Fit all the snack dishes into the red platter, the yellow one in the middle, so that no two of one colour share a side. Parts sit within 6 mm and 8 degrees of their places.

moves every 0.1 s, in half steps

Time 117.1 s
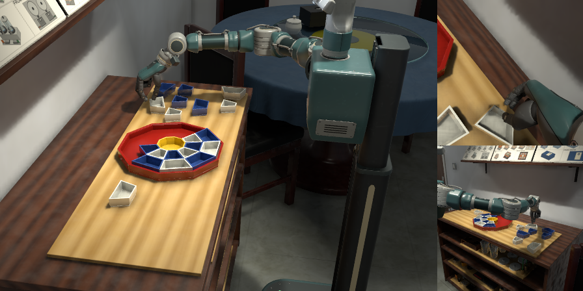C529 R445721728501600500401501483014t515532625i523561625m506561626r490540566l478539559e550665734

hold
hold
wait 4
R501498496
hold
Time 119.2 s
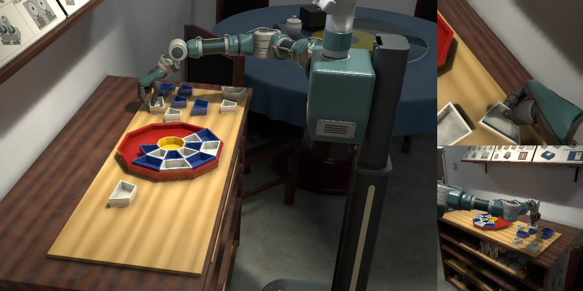C529 R446727728500600500401500483002t515538625i524555626m506555626r490540566l478539559e551668734

R502500498t501511496i499497498m500496497
Rt502520493i498495497m499494496r500500497l501500497
R502496498t503525491i498493496m499491496
R503488496t502522491i498491496m499491495r500500497
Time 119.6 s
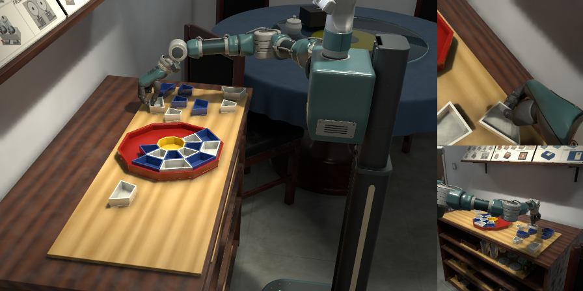C529 R446727728500600500401500483000t515541624i523555625m506554626r490540564l479540557e551668734

R503474496t502520492i498490496m500490495r500500497l501500498
R503452494l501500498
R508436489500496498500m499490495r500500497l500500498
R518436471500488498500r500501497l500500498
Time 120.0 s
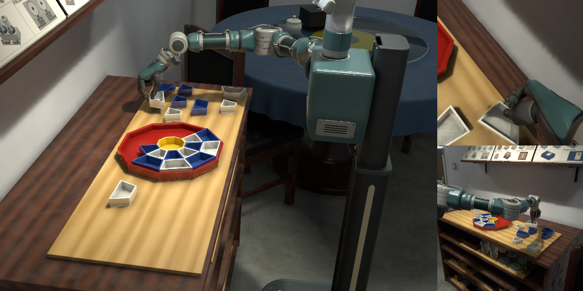C529 R446718727501600500402500482000t515541625i523555625m507554625r490540561l479540555e552665735

R530444451500478498500e517480509
R541466434503470496500r500501497l500501498e519486510
R547484423503466496500e517490509
R552496418501462496500
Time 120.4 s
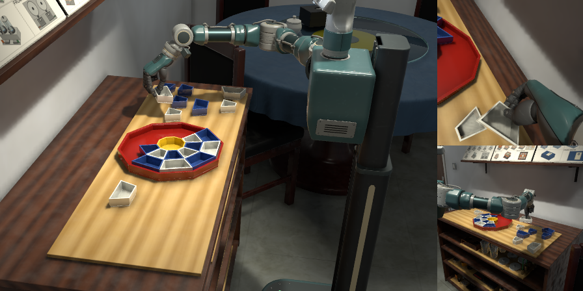C529 R454711715502600501407502463000t515541624i523555625m506554625r490541557l478540553e556662737

R552496418501462496500r500501499l500501498
R552498416501462496500
R550498416501462496500
R550500418503462496500r499501499
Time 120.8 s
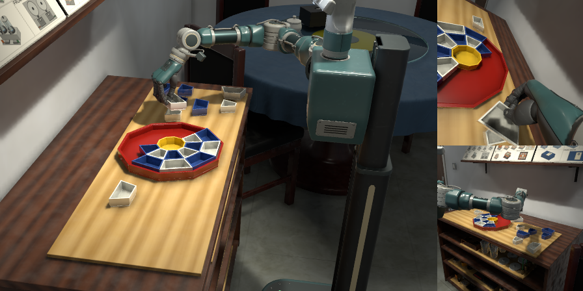C529 R465710697504600503421505439000t515541624i523555625m506554625r490542556l478541551e558662738

R550500418502462498500
R550502416500462498500
R550504418501464496500
R547510425503466496500
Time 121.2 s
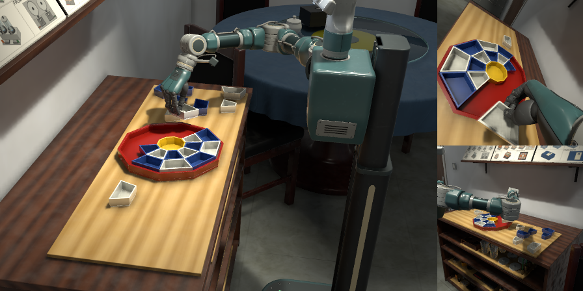C529 R475711680504600505441507419000t515541624i523555625m506554625r489543556l478541551e557663737

R540514436502470498500e487504493
R529514455500480498500e489504494
R518508471500488498500e493502497
R509504485
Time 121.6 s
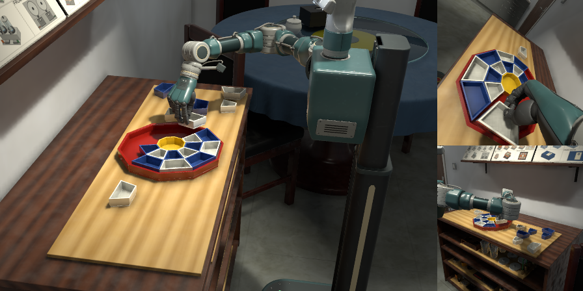C529 R482714670504600507455509411000t515541624i523555625m506554625r489543556l478541551e554664736

hold
hold
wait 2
R502506498498494502500
R502514498498490502500
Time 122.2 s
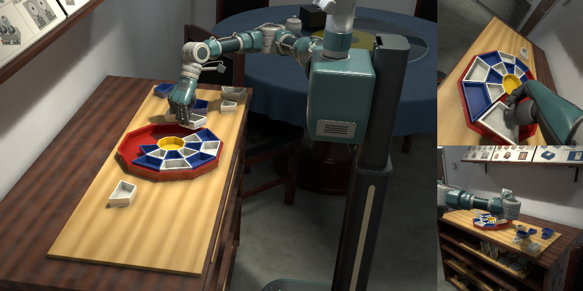C529 R482714670504600507457508410000t515541624i523555625m506554625r489543556l478541551e554665736

R500516500498494502500
R500516498
R502518498
R503522496t501520492
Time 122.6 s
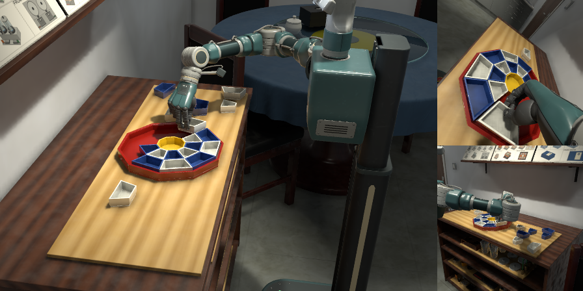C529 R482718670503600506460506409000t515541624i523555625m506554625r489543556l478541551e555666736

R502520498
R502518498
R502514498
R505512497
